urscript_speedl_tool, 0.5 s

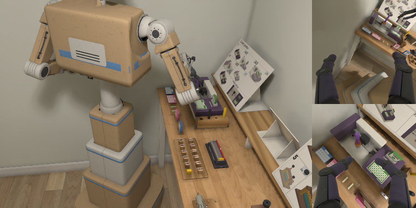R 232 799 1363, 40 79 47, 78 -3 -62, 50, tips 0 -34 146, 0 33 146. L -281 826 1426, 84 46 28, 48 -41 -78, 126, tips 0 75 146, 0 -74 147. Base. Camera 1805, 0 58 81, 100 -1 0

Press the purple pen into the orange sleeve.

halt
